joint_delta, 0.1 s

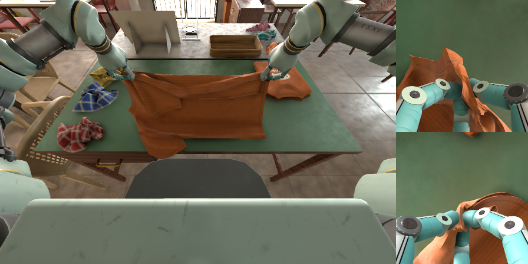R joints 101 50 -95 97 -126 94 20, 592 -295 1019, 35 0 -94, -94 0 -35, 3, tips 0 -11 144, 9 4 143, -7 4 143. L joints 89 49 -77 96 -138 108 11, 593 298 1019, 34 0 -94, 94 -1 34, 1, tips 0 12 144, 5 -4 141, -6 -5 141. Torso joints 353. Base. Head 0 58. Camera 95 0 1373, 53 0 -85, 0 -100 0

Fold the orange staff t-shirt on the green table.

R476490504478488468506523t500524484i470484473m529483473 L475492506483486462509521t500476485i475517477m524515479 B500500500 E499499
